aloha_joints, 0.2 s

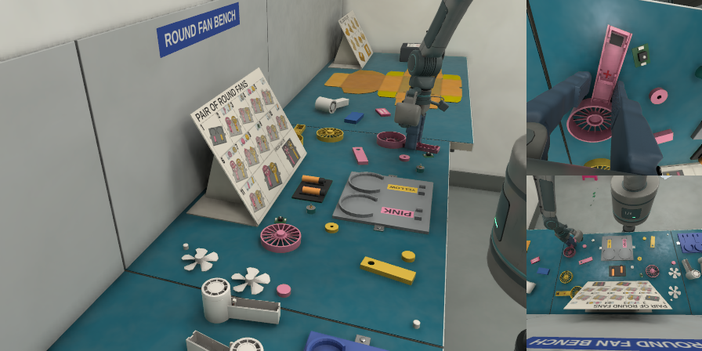R joints 49 61 89 8 35 -51, 431 -424 14, 1 11 -99, 8 99 11, 37. Torso joints 256. Base. Camera 203 921 594, 43 -77 -46, -88 -48 -3
[0.849, 1.060, 1.550, 0.146, 0.607, -0.894, 0.42, 0.256, 0.000, 0.000, 0.000]

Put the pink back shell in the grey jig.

[0.849, 1.061, 1.549, 0.146, 0.609, -0.894, 0.27, 0.256, 0.000, 0.000, 0.000]
